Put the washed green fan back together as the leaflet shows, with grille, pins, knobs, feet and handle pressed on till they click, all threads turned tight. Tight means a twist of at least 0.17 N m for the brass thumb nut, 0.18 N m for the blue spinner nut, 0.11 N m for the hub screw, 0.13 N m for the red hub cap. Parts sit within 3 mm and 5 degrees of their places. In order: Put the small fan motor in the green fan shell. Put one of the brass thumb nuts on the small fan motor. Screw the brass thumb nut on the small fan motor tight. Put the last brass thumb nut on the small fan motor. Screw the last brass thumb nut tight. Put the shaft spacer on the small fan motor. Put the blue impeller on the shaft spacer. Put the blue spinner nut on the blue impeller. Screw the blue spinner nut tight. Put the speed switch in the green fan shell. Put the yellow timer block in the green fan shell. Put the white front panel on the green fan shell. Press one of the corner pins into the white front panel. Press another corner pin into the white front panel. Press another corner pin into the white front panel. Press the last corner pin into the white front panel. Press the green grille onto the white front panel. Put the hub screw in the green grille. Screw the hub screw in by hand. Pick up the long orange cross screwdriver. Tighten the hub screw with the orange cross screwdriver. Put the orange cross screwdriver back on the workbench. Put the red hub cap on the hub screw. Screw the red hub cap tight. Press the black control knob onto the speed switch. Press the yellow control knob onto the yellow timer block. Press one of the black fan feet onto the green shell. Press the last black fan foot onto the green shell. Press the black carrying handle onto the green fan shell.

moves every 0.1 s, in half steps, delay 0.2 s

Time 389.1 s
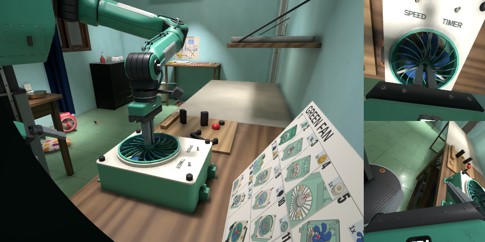C522 R401573380535557574579439509110e294560366 L474570381501600500450500413008e491492469

L498498499500608500500
L498498499501606498500e506478491
L498498499501606498500
L498498499501608498500
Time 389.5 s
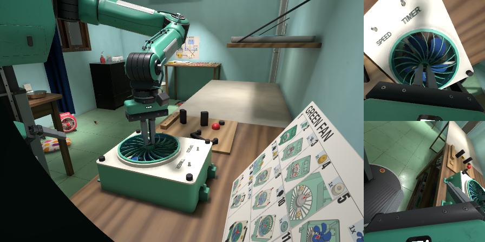C522 R401573380535557574579439509110e294560365 L474570381500600499404500474008e492487468

L498498499501606498500e505480489
L498498499501606498500
L498498499502606499500
L498498499502606499500
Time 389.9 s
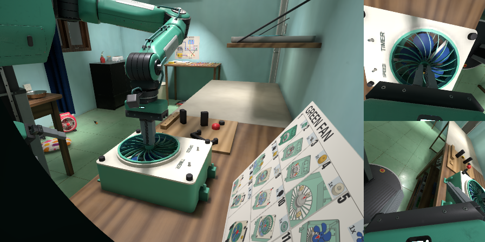C522 R401573380535557574579439509110e294560366 L474570381500600500419500558008e493483466

L498498499500608500500e503482488
L498498499500608500500
L498498499500606500500
L498498501500606500500e503480488
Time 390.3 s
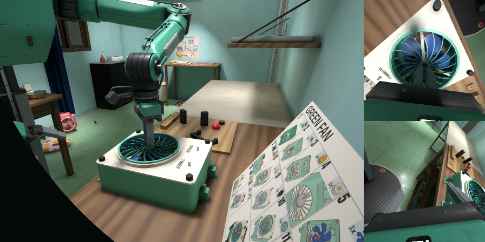C522 R401573380535557574579439509110e294560366 L474570381500600500475500597008e494480464

L498498501501606498500
L498498501501608498500
L496498499500608500500
L496498499502606501500e502482484
